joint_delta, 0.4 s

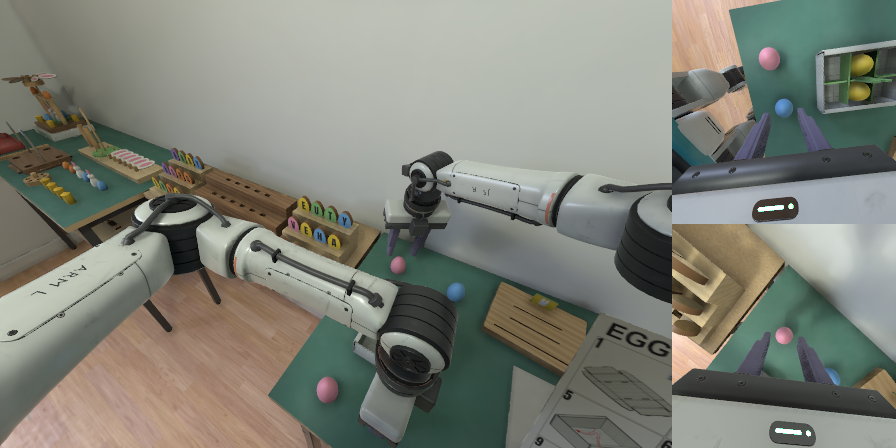R joints 92 6 -112 49 -80 65 33, 641 -64 88, 19 4 -98, 19 -98 -1, 50. L joints 78 6 -95 112 77 -89 -4, 289 -39 80, 0 0 -100, 93 -35 0, 50. Torso joints 390. Base. Camera 154 16 569, 75 14 -65, 19 -98 0

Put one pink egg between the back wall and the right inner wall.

R493495492499489488522500 B500500500
